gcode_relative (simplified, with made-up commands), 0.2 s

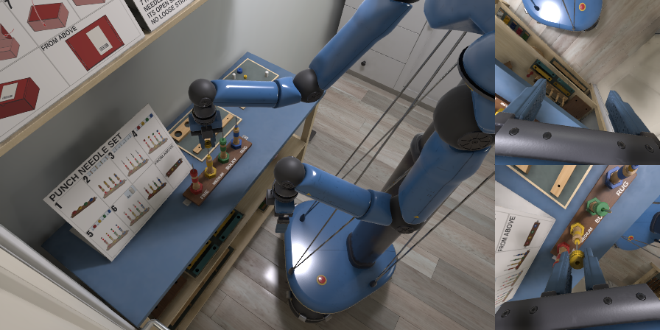R 578 -74 203, 0 0 -100, -98 -20 0, 22. L 353 161 183, 0 0 -100, 0 100 0, 94. Base. Camera 472 628 1143, -2 -55 -84, -100 -1 3

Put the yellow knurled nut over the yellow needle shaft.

T1 G91 G1 X0.4 Y-0.4 Z-6.0 A0.0 B0.0 C0.0 S0.4
